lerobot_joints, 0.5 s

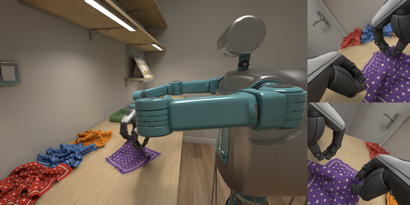R joints 93 27 -91 81 95 -48 -1, 569 -26 877, -15 10 -98, 58 82 0, 2, tips 16 42 121, 21 57 123, 5 61 124. L joints 96 17 -98 114 50 -102 136, 488 49 878, 10 -14 -98, -80 -60 1, 1, tips 16 -41 123, 21 -56 124, 4 -59 124. Torso joints 235. Base. Camera 313 657 1220, 19 -96 -22, -98 -20 1
{"right_j1.pos": 93.5, "right_j2.pos": 26.7, "right_j3.pos": -91.1, "right_j4.pos": 81.4, "right_j5.pos": 95.3, "right_j6.pos": -47.8, "right_j7.pos": -1.1, "right_grip.pos": 2, "right_thumb_x.pos": 16.3, "right_thumb_y.pos": 42.0, "right_thumb_z.pos": 121.4, "right_index_x.pos": 20.7, "right_index_y.pos": 56.8, "right_index_z.pos": 123.3, "right_middle_x.pos": 4.6, "right_middle_y.pos": 60.7, "right_middle_z.pos": 123.6, "left_j1.pos": 96.5, "left_j2.pos": 17.4, "left_j3.pos": -98.1, "left_j4.pos": 113.8, "left_j5.pos": 49.8, "left_j6.pos": -102.5, "left_j7.pos": 135.7, "left_grip.pos": 1, "left_thumb_x.pos": 15.6, "left_thumb_y.pos": -40.9, "left_thumb_z.pos": 122.6, "left_index_x.pos": 21.2, "left_index_y.pos": -55.8, "left_index_z.pos": 124.5, "left_middle_x.pos": 4.5, "left_middle_y.pos": -58.8, "left_middle_z.pos": 124.2, "t1.pos": 235.4, "forward.pos": 0.0, "left.pos": 0.0, "turn_left.pos": 0.0}

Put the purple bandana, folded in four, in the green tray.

{"right_j1.pos": 96.8, "right_j2.pos": 27.8, "right_j3.pos": -92.8, "right_j4.pos": 83.9, "right_j5.pos": 95.0, "right_j6.pos": -47.4, "right_j7.pos": 3.8, "right_grip.pos": 0, "right_thumb_x.pos": 16.4, "right_thumb_y.pos": 45.6, "right_thumb_z.pos": 120.4, "right_index_x.pos": 20.6, "right_index_y.pos": 52.8, "right_index_z.pos": 122.2, "right_middle_x.pos": 4.6, "right_middle_y.pos": 59.5, "right_middle_z.pos": 123.7, "left_j1.pos": 98.3, "left_j2.pos": 18.7, "left_j3.pos": -96.6, "left_j4.pos": 115.1, "left_j5.pos": 51.1, "left_j6.pos": -102.1, "left_j7.pos": 132.7, "left_grip.pos": 1, "left_thumb_x.pos": 15.0, "left_thumb_y.pos": -43.0, "left_thumb_z.pos": 124.0, "left_index_x.pos": 21.2, "left_index_y.pos": -50.7, "left_index_z.pos": 125.3, "left_middle_x.pos": 4.5, "left_middle_y.pos": -51.4, "left_middle_z.pos": 125.2, "t1.pos": 234.3, "forward.pos": 0.1, "left.pos": -0.2, "turn_left.pos": 0.0}
